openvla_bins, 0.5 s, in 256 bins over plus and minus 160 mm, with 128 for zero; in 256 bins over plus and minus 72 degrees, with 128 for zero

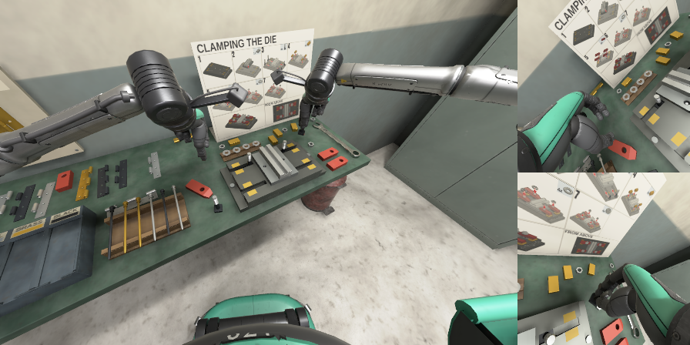R 147 -160 572, -1 65 76, 26 -73 63, 1, tips 15 39 124, 24 53 126, 6 56 125, -10 40 59, -21 40 53. L -140 -58 433, -2 65 76, 24 74 -63, 31, tips 15 -24 124, 24 -69 125, 6 -70 125, -10 -41 66, -21 -39 59. Base. Camera 427, 1 -65 -76

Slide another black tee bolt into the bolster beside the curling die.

159 191 93 129 86 79 1 128 128 128 128 128 128 128 127 128 127 129 127 127 129 126 128 128 128 128 128 128 83 128 128 128 128 128 128 128 128 128 128 128 128 128 128 128 128 128 128
